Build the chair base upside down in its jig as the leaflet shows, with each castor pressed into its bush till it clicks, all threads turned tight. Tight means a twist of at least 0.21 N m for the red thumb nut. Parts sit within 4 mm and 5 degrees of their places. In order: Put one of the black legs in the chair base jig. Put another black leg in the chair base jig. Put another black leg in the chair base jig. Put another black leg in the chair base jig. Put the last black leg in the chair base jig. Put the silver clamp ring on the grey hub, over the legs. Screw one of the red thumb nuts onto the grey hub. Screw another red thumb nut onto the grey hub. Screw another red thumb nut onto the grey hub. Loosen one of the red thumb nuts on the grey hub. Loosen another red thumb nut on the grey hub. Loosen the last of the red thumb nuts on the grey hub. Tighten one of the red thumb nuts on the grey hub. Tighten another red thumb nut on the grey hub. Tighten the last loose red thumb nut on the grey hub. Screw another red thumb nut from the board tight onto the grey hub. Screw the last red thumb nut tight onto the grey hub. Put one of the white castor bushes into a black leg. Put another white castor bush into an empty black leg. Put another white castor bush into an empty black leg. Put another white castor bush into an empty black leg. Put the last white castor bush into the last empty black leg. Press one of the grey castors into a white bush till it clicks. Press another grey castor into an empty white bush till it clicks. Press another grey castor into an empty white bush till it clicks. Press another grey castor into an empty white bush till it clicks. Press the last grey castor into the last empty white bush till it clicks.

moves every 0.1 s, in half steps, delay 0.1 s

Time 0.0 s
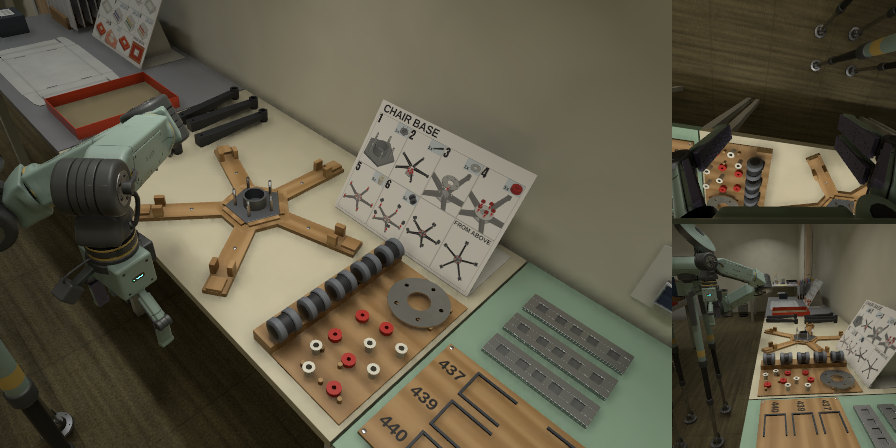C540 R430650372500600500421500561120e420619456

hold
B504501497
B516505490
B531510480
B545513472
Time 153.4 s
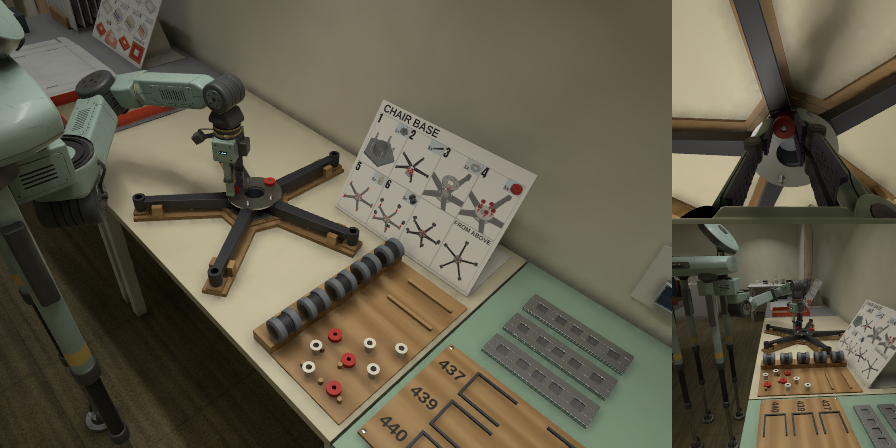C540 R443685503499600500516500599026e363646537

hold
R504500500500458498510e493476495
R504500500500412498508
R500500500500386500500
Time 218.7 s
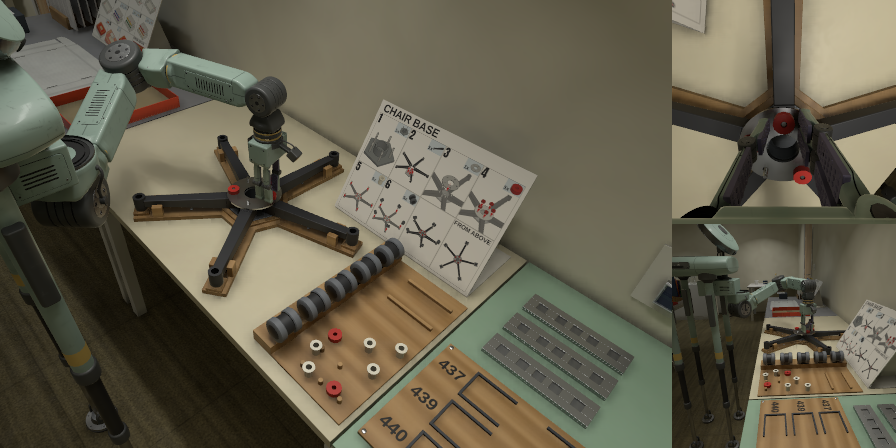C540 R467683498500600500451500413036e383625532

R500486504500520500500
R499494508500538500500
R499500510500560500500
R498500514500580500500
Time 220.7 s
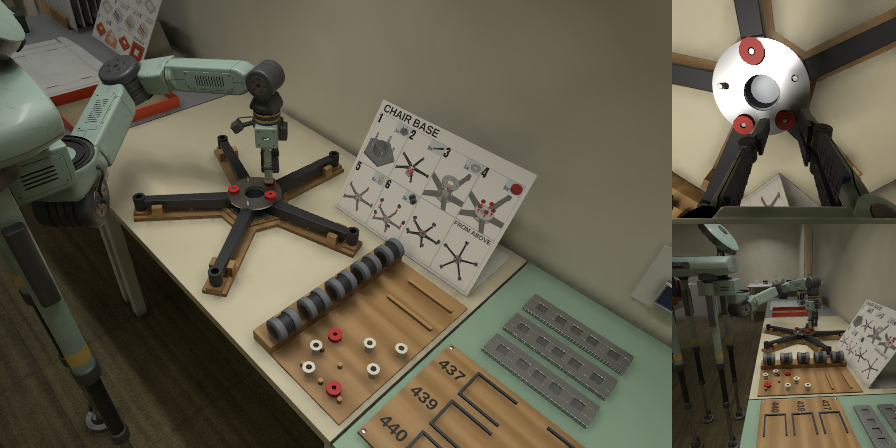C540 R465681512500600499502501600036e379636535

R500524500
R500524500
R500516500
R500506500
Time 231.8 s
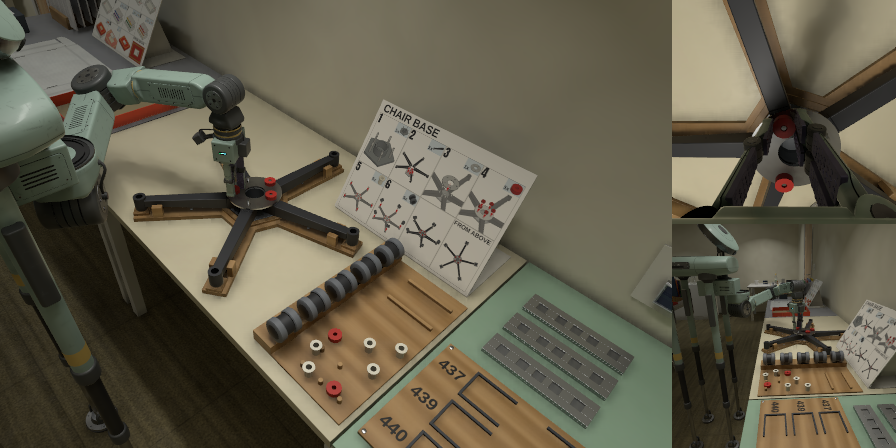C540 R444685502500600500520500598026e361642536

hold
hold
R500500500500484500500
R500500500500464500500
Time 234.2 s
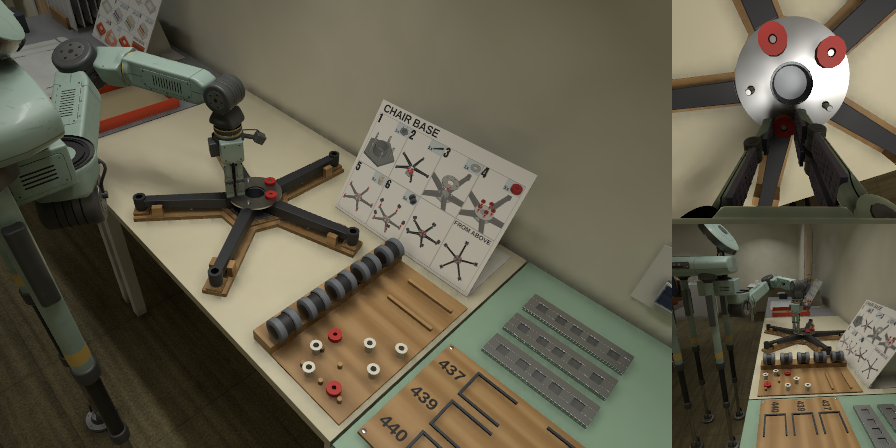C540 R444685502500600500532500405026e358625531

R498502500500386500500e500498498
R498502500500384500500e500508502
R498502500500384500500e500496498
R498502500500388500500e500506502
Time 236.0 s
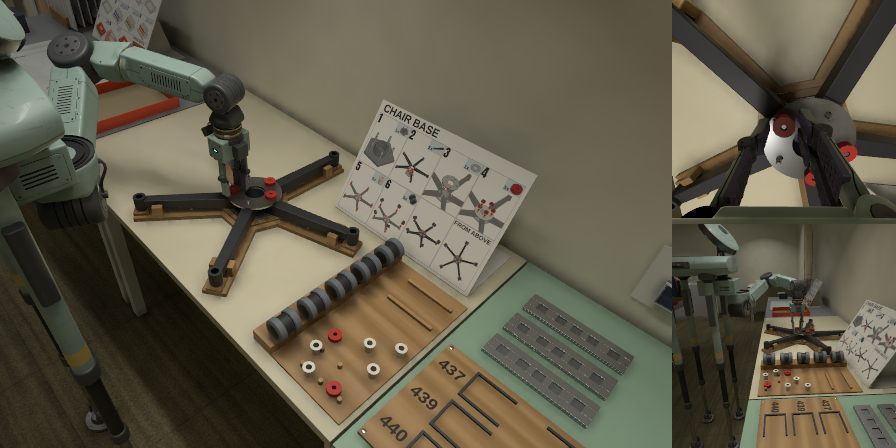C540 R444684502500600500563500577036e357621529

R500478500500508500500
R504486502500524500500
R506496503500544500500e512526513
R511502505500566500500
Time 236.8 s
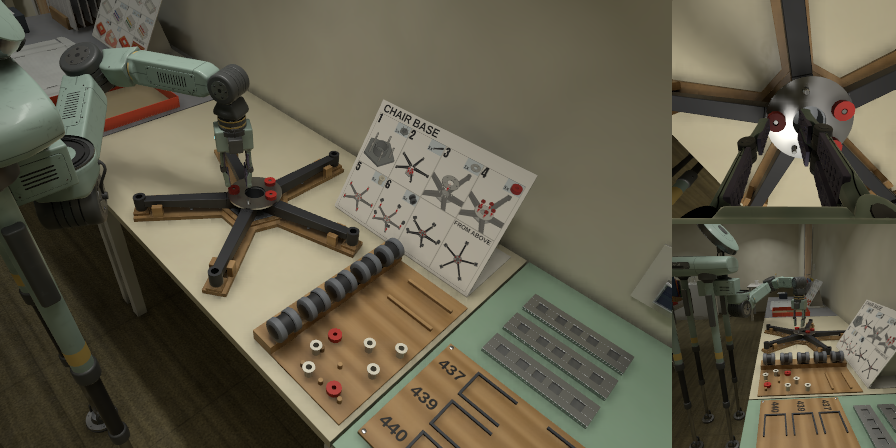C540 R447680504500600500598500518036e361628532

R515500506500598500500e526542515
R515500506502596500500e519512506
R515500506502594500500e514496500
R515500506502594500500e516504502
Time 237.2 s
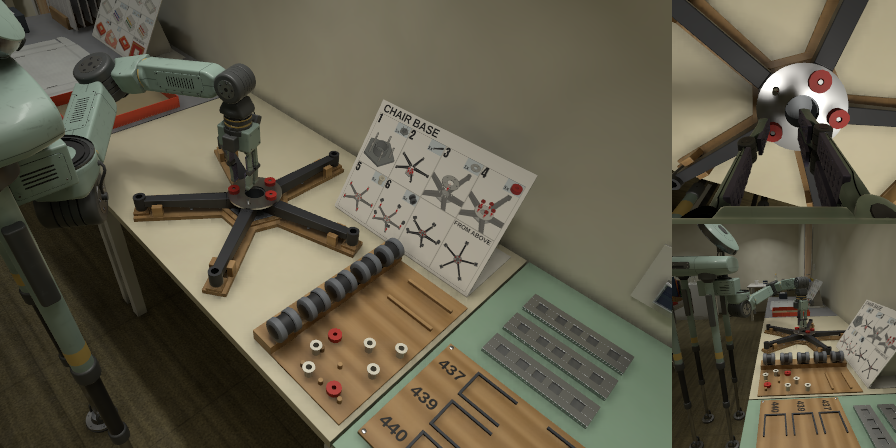C540 R450680505500600500588500452036e365634535

R515502506500596500500e512498501
R515500508500596500500e512500501
R515498508500596500500e514506502
R515500506500594500500e512498501
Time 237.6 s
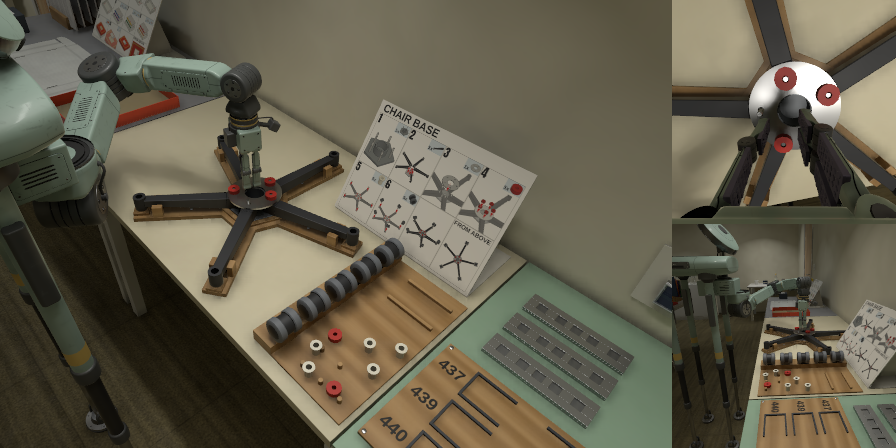C540 R452680507500600500545500411036e368634535

R515500506500596500500e512498501
R515500506500598500500e512500501
R515502506500596500500e510496499
R515500506500596500500e512500501
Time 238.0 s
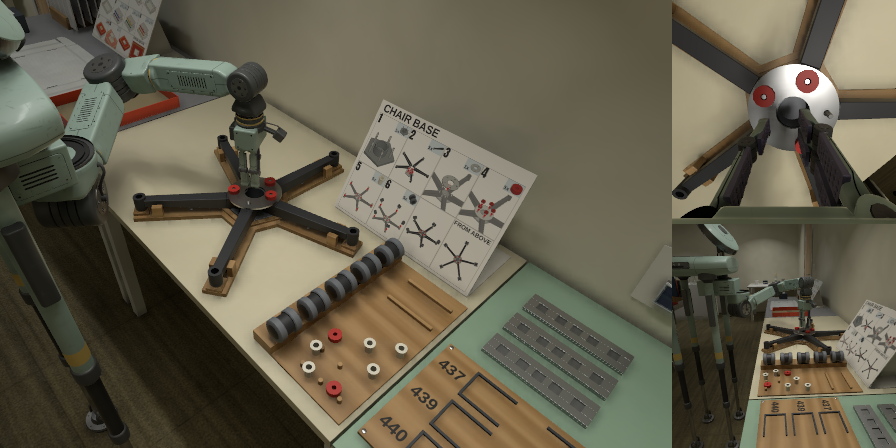C540 R456680508500600500479500402036e371635535

R515498506500594500500e515512504
R515500506500594500500e510498501
R515500508500596500500e510494499
R515500506500598500500e510496499
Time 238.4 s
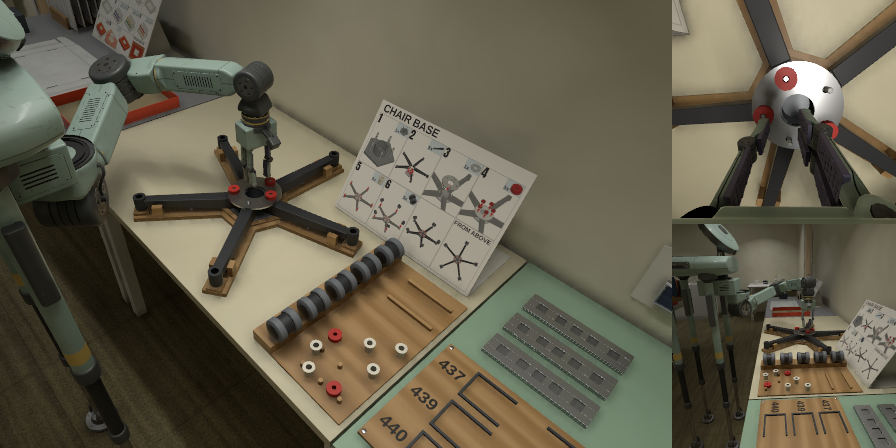C540 R459680510500600500417500444036e374635535

R515502506500596500500e510494499
R515500508500594500500e510502501
R515498506500596498500e513518505
R515500506500596498500e508504501
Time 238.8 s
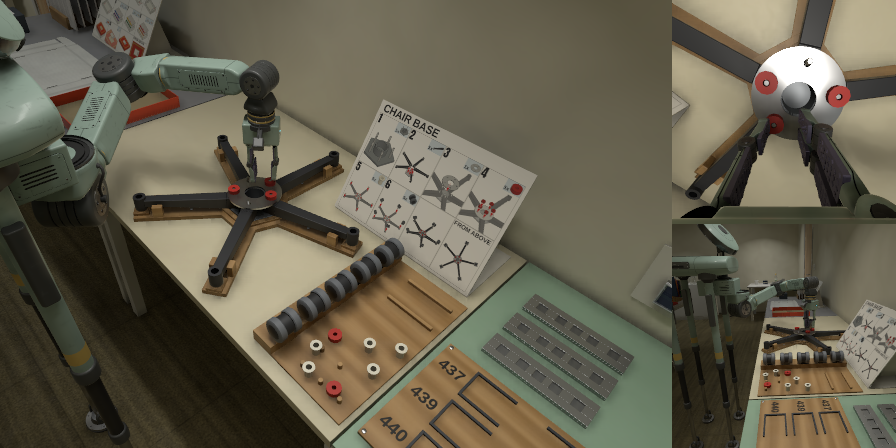C540 R462680511500600500400500510036e376634535

R513500507500590500500e510488497
R511500505502578500500
R508502503500560500500
R506512503500536500500
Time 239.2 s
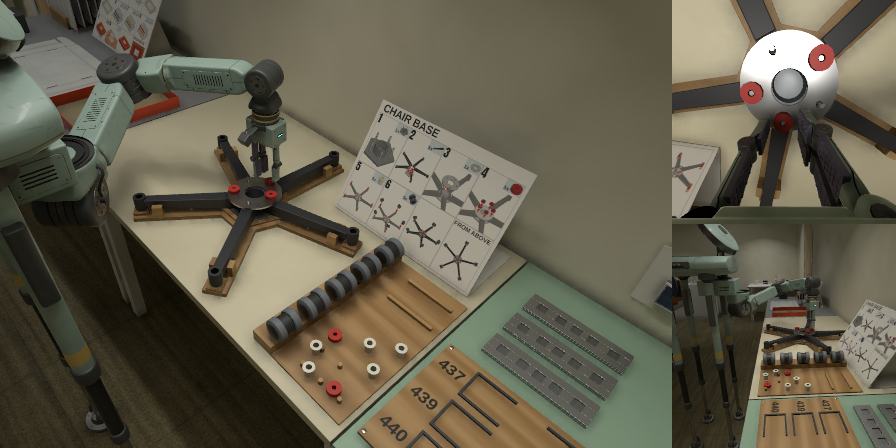C540 R465680512500600500423500564036e378634535

R502520502500516500500
R500526500500506500500
R500526500
R500516500
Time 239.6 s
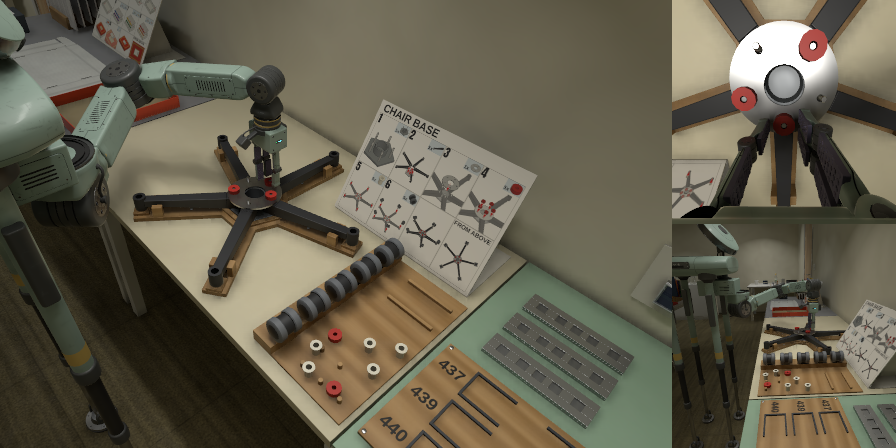C540 R465685512500600500432500573036e379638536

hold
hold
R500500500500500500464
hold
hold
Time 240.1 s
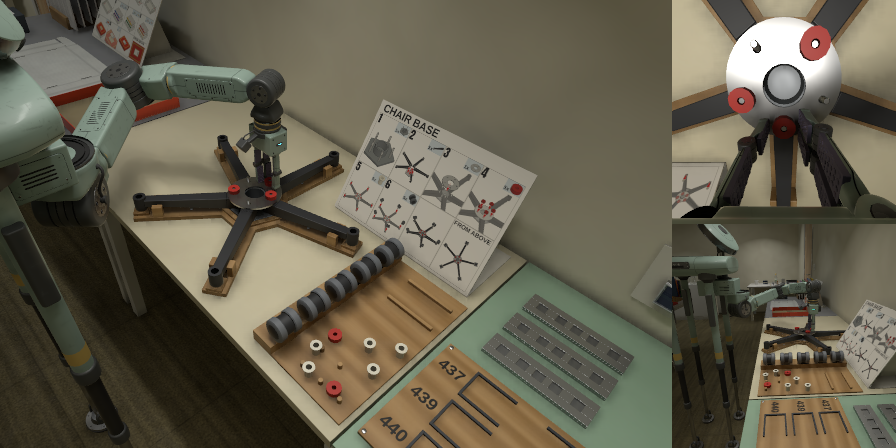C540 R465686512500600500432500573036e379639536

hold
hold
hold
hold
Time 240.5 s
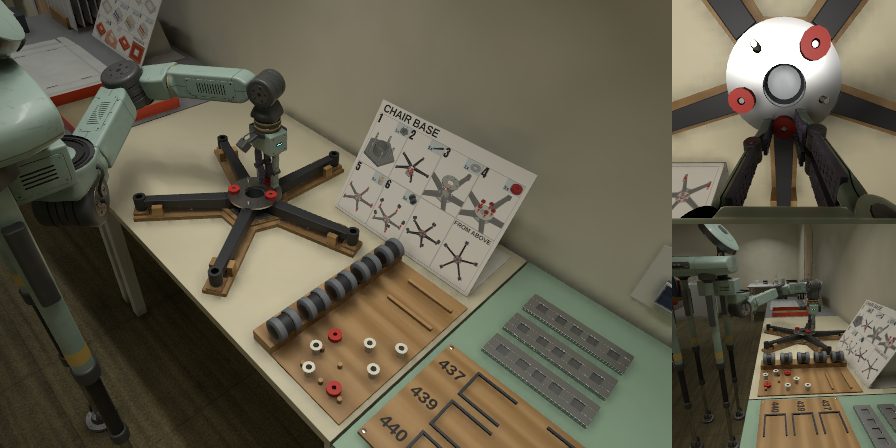C540 R465686512500600500432500573027e379639536

hold
R500500500500498500500
R500500500500492500500
R500500500500484500500
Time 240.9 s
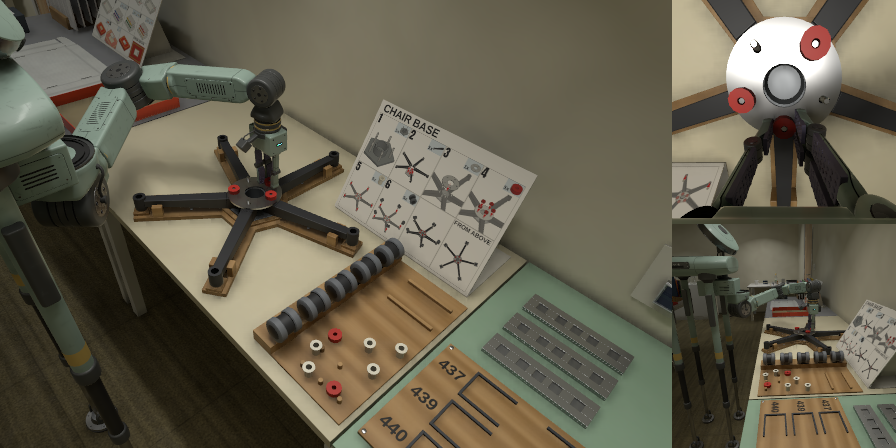C540 R465686512500600500432500573026e379639536

R500500500500476500500
R500500502500470500500
R500500502502466500500
R500500502502462500500
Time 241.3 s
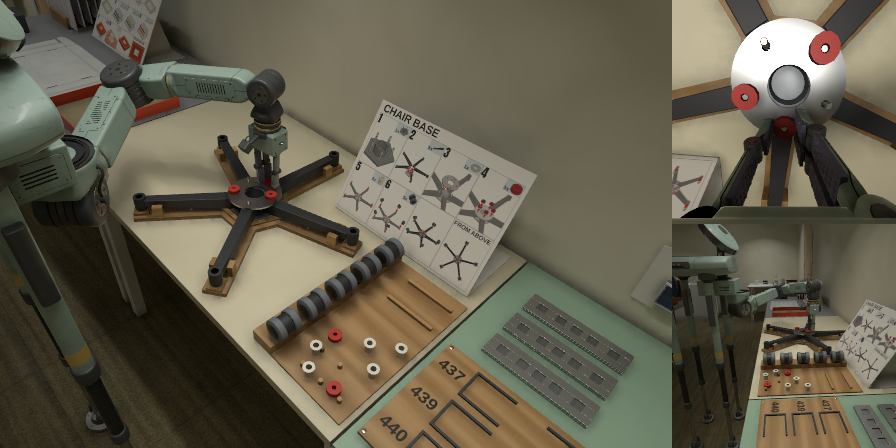C540 R465686512500600500423500564026e379638536

R500500502500460500500
R500500500500462500500
R498500500500462500500
R498500500500464500500
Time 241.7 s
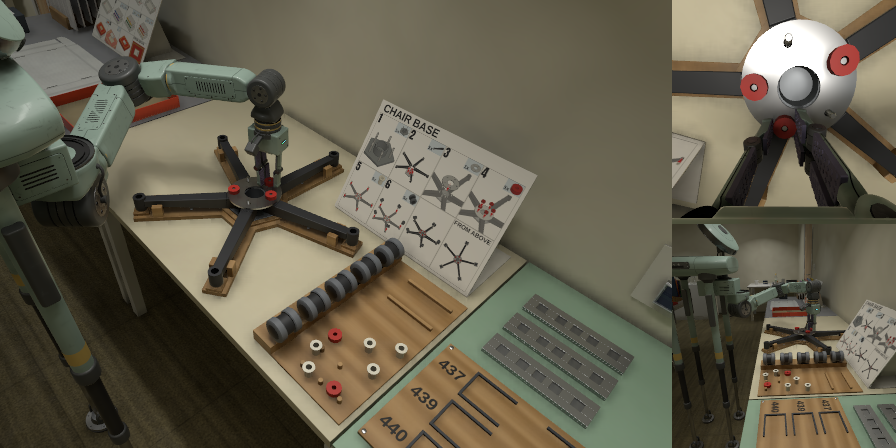C540 R465686512500600500411500545026e379636536

R498500500500462500500
R498500498500464502500
R498500498500464502500
R498500496498466500500
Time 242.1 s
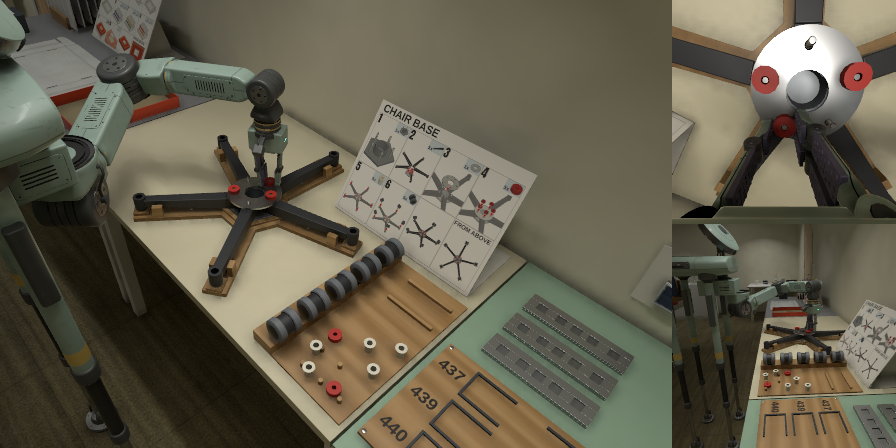C540 R465686513501600501402500520026e378634535

R500500496498476500500
hold
hold
R500498496498482500500
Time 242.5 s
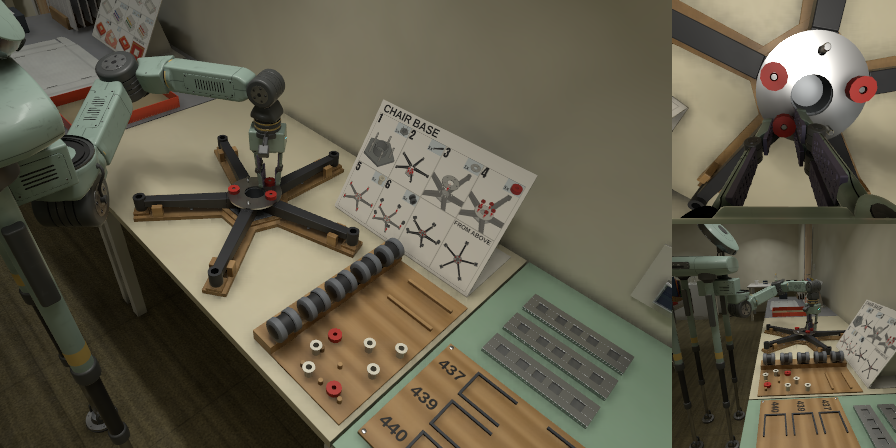C540 R465686513500600501400500505026e378633535

R500498496498466500500
R500500496500460500500
R500500496500458500500
R500500496498460500500
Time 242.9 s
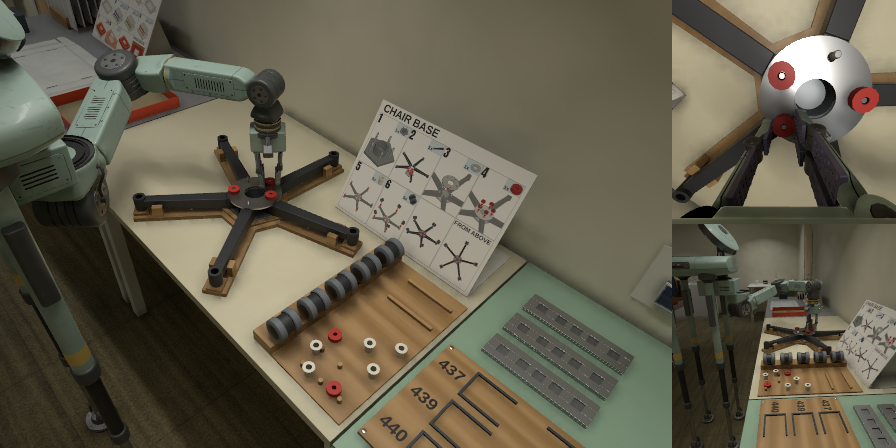C540 R465686513500600501401500488026e378632534

R502500496498460500500
R502500496498460500500
R502500496498460500500
R502500498498460500500
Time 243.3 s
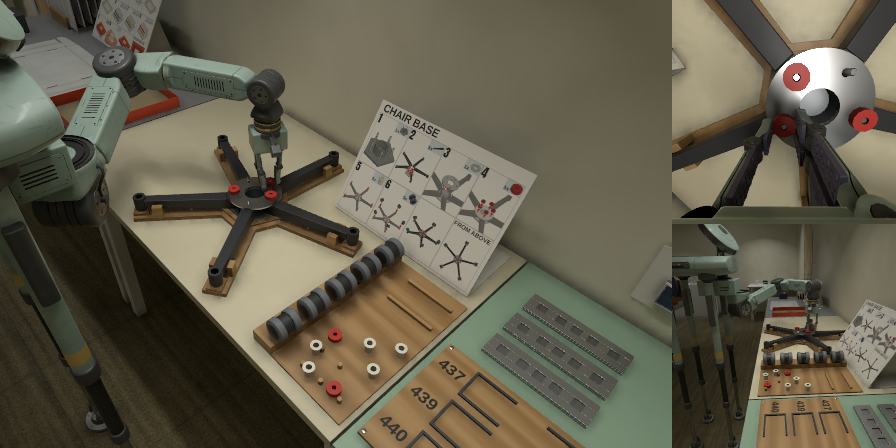C540 R465686513500600501407500463026e377629534

R502500498498462500500
R502500498498462500500
R502500498498460498500
R502500498498462498500
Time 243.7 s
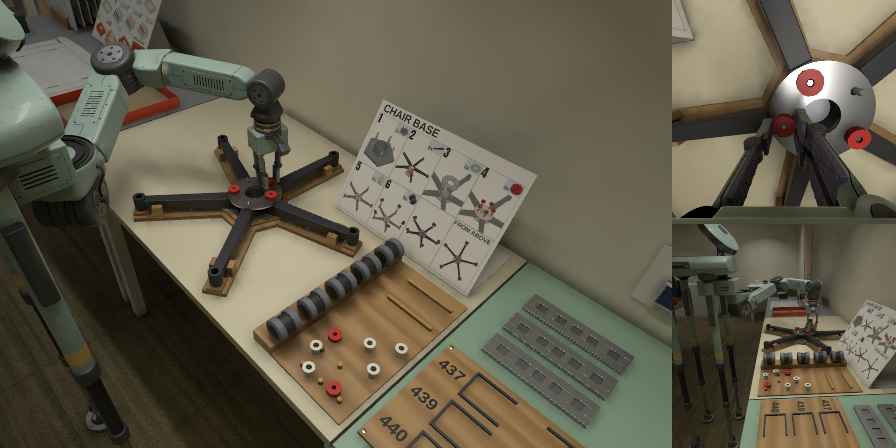C540 R465686513500600501418500442026e377627533

R502500498498462500500
R502500498498462500500e502504502
R502500498498462498500e503518506
R502500498500464498500
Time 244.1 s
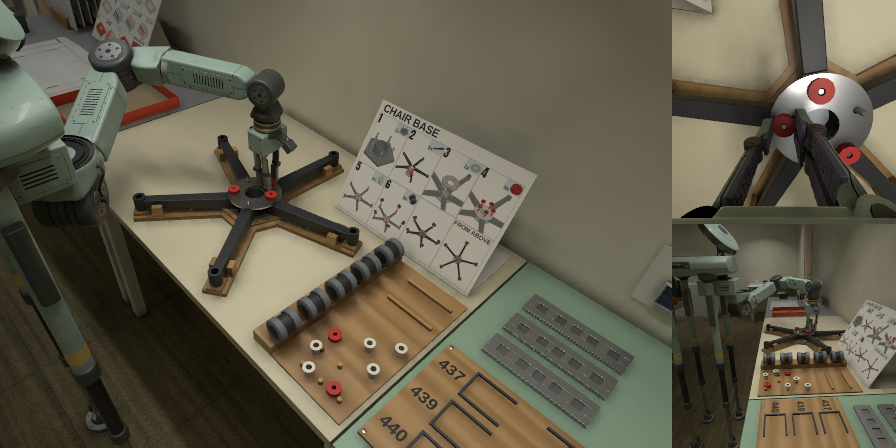C540 R465686513500600501439500421026e377625533

R504498498500464500500e502504502
R504500498498462500500
R502500500500464498500
R502498500500464498500
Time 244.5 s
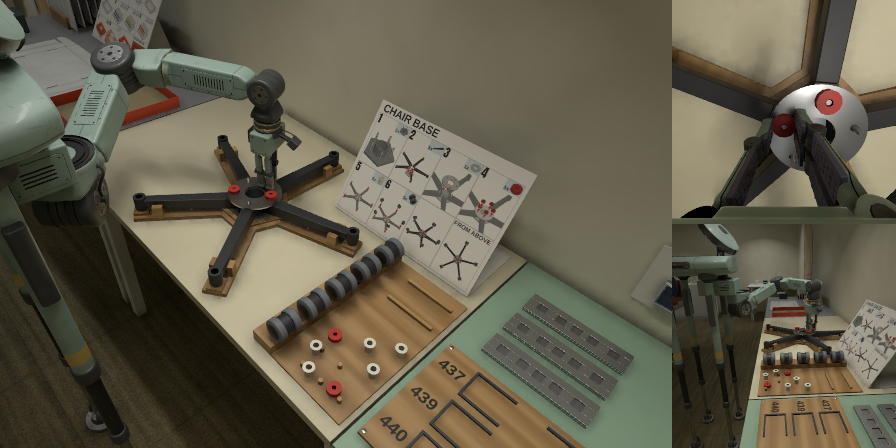C540 R465686513499600500462500407026e377627533

R502500500500464498500
R502500500500464498500e500506502
R502500500500464498500e503518506
R502500500500462498500
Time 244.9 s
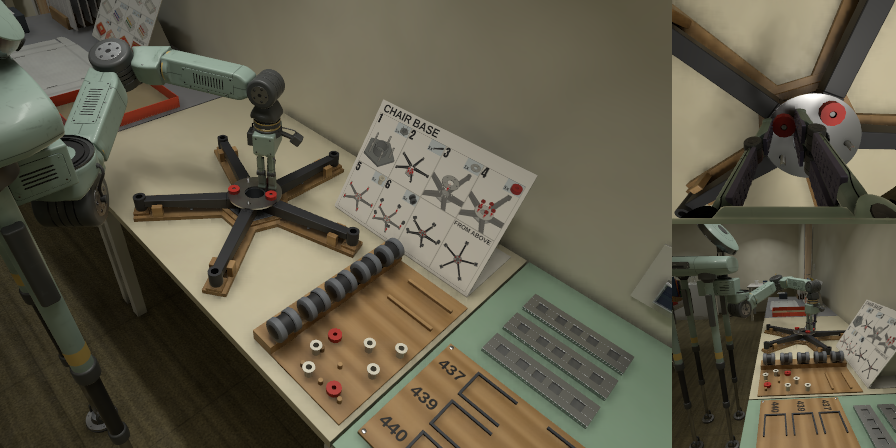C540 R465686512500600501487500401026e377625533

R502500500500462498500
R502500500500464498500
R502500500500466498500
R502500502500478498500
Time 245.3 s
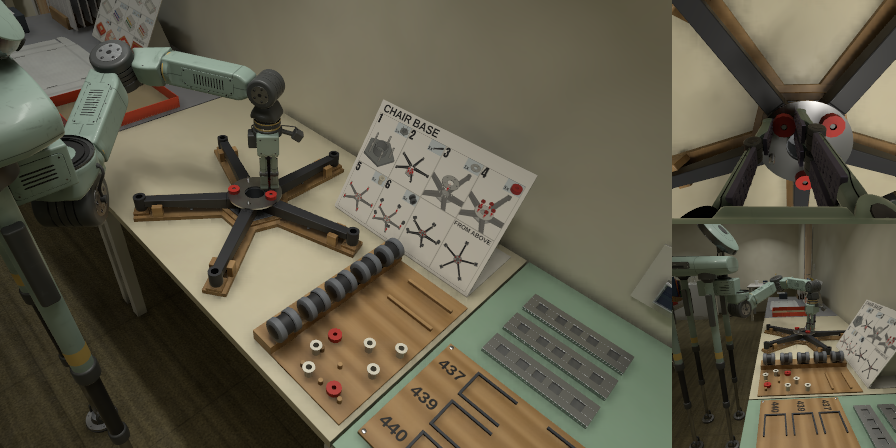C540 R465686512499600500513501401026e377625533

hold
hold
R502500502500458498500e501516506
R502500502500414498500e501516506
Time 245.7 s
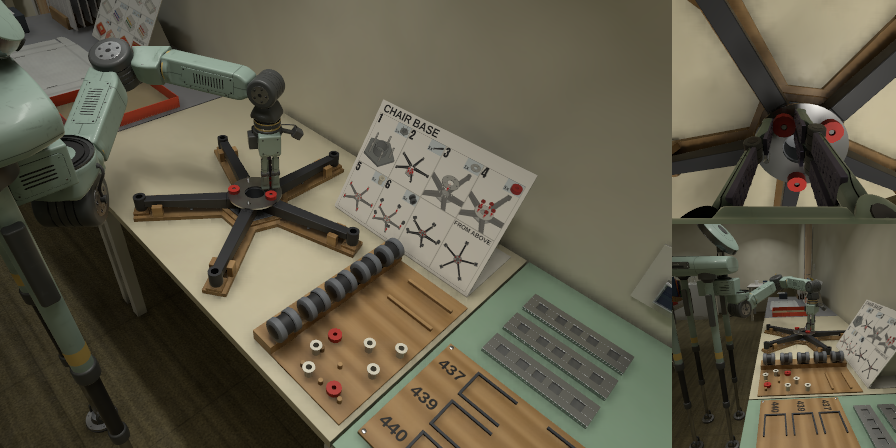C540 R465686512499600500523501403026e377624532

R502500502500394498500
R502500502500390498500e498504500
R502500502500388498500e498504500
R502500502500390498500e498512504
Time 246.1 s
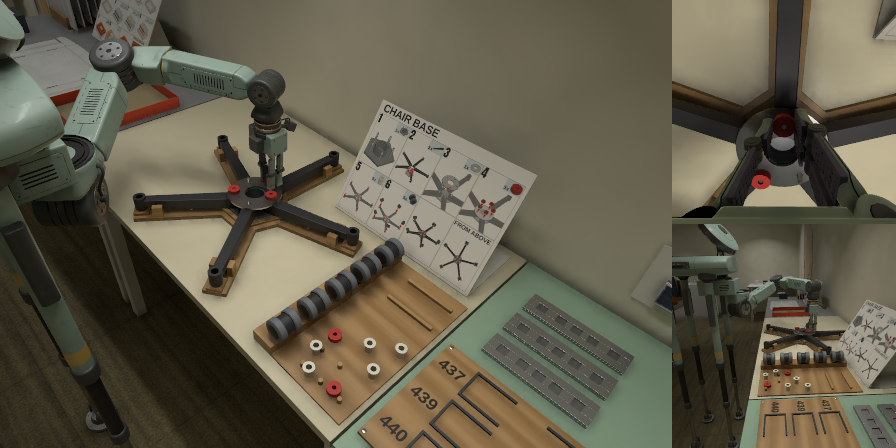C540 R465686512499600500579501438026e377625533

R500500504502390498500e498506502
R500500504502390498500
R500500504502388500500e498500500
R498500504502390500500e498500500
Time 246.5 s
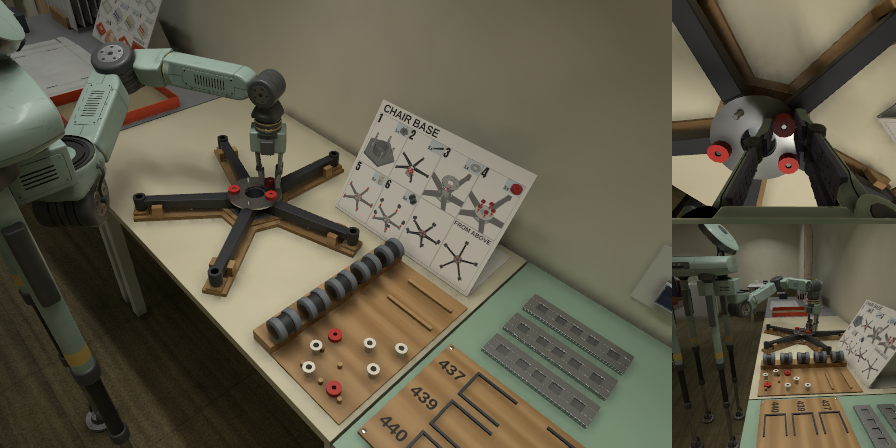C540 R465686512500600500599501512026e378626533

R498500502502390500500
R498500502502398500510
R498500502502434500500
R498500502502474500500
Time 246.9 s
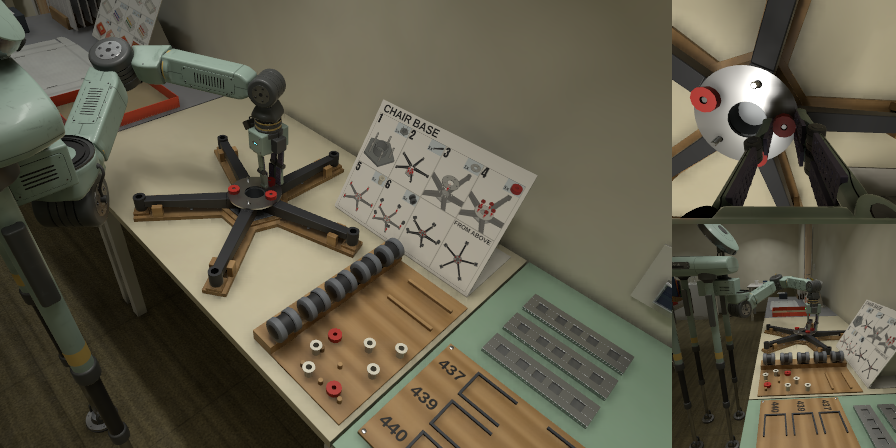C540 R465686512500600499563501577027e377623532

hold
hold
hold
R500488500e500504502
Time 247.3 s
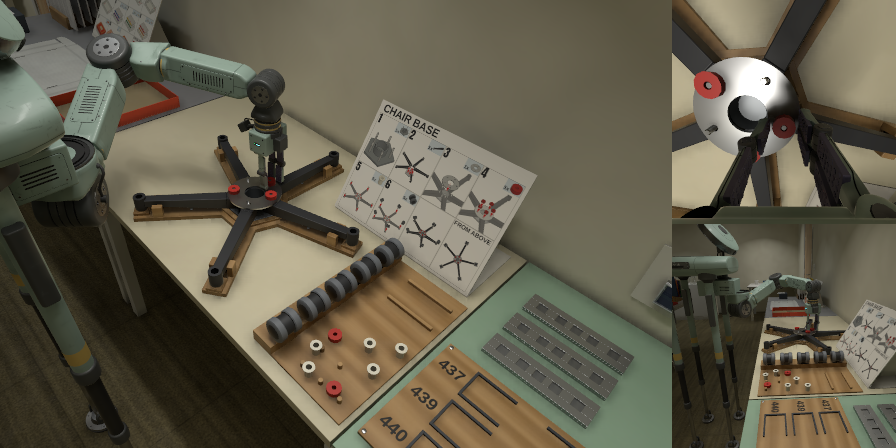C540 R465686513500600500554500584036e377622531

R500478500e498498500
R500474500500502500500
R500476498500508500500
R500484498500526500500
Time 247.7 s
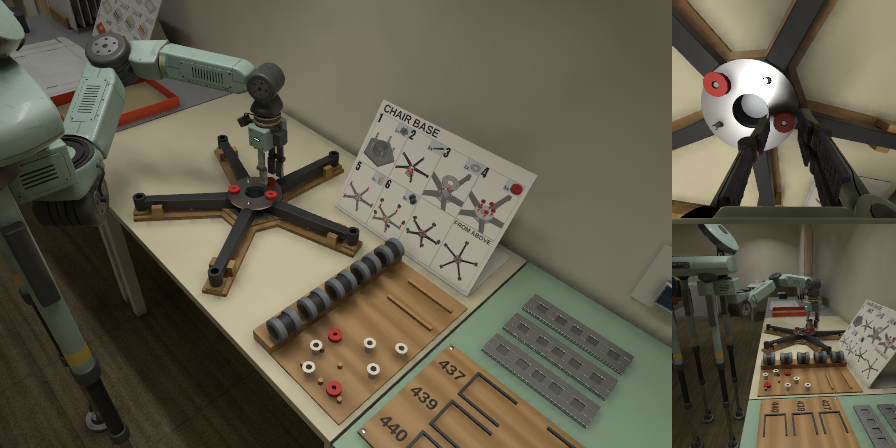C540 R465682512500600500555500584036e377621531

R502494496500544500500
R501500494500568500500
R501502490500586500500
R501500490500594500500
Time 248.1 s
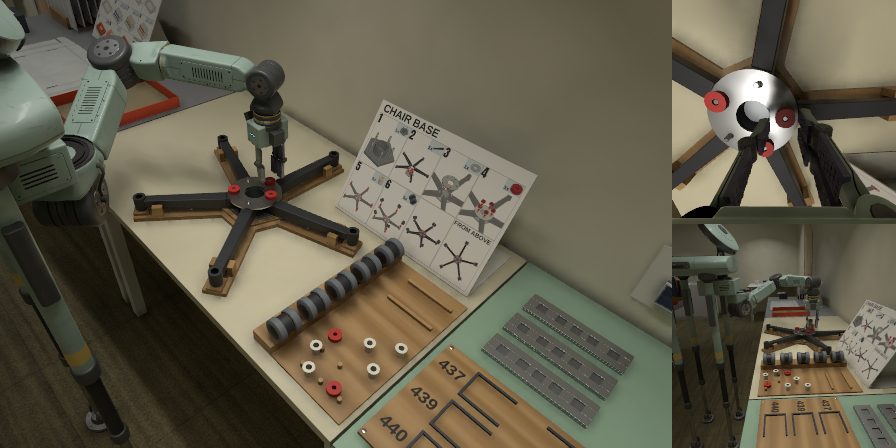C540 R465680512500600500577500564036e377623532

R503500490500598500500e511534511
R501500490500600502500e515536510
R501500490500598502500e511536511
R501500490500600500500
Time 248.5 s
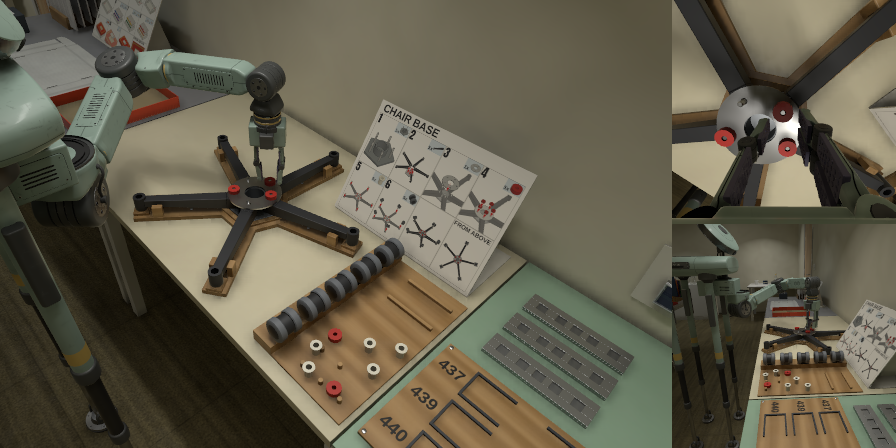C540 R466680509500600500600500492036e379629534

R501500490500598500500
R501502490500598500500
R503500490500598500500e504492498
R501500492500598500500
